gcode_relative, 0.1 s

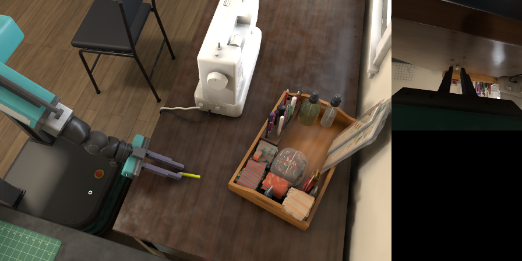R 715 -14 24, 89 7 -46, -8 100 1, 24. Camera 982 -363 981, -23 46 -86, 95 29 -10

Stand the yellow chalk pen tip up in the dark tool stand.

G91 G1 X0.1 Y0.4 Z-2.1
